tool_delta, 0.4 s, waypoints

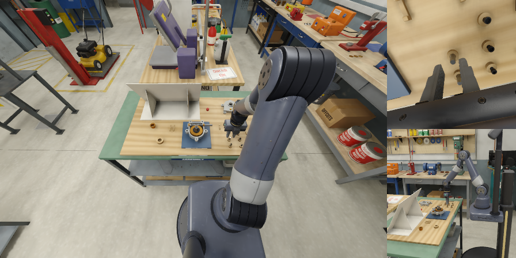R 220 642 414, 0 100 -1, 100 0 0, 26. Base. Head 0 54. Camera 714, 0 81 58, 100 0 0

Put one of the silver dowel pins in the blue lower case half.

R502503524 B500500500
